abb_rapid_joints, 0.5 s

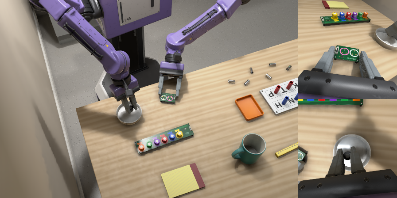R joints 159 28 17 117 115 44 25, 518 -232 48, 35 3 -94, 10 -99 0, 19. L joints 105 28 63 122 -2 58 86, 511 -63 20, 74 -54 -41, -59 -81 0, 59. Torso joints 567. Camera 1129 -445 1096, -49 23 -84, 45 89 -2
T_ROB_R: MoveAbsJ [158.7,28.0,16.5,116.5,114.5,44.0,24.9], vmax, fine, tool0;
T_ROB_R: g_MoveTo 18.7;
T_ROB_L: MoveAbsJ [104.7,27.7,63.2,122.0,-2.2,58.1,85.9], vmax, fine, tool0;
T_ROB_L: g_MoveTo 58.8;
Set_torso [567.3];

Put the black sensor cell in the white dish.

T_ROB_R: MoveAbsJ [157.0,27.4,14.4,117.3,112.7,40.4,29.3], vmax, fine, tool0;
T_ROB_R: g_MoveTo 11.0;
T_ROB_L: MoveAbsJ [104.8,27.6,63.2,121.9,-2.0,58.1,85.8], vmax, fine, tool0;
T_ROB_L: g_MoveTo 50.0;
